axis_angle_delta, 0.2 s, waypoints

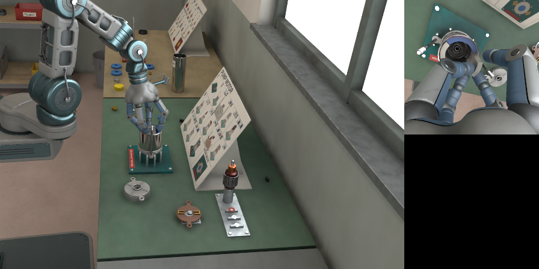R 448 -40 153, 18 -15 -97, -40 -91 6, 2, tips 0 -6 156, 39 0 157, 0 15 158, -19 0 157. Base. Camera 242 -1373 919, 25 83 -50, 97 -24 8

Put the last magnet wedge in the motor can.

position: 0.2 0.0 -0.1; rotation: 0.34 0.94 0.00 0.7; gripper: 0.0; thumb: 0.0 1.3 -0.8; index: 0.0 0.0 0.0; middle: 0.0 -2.1 -1.1; ring: 0.0 0.0 0.0
base: 0.0 0.0 0.0
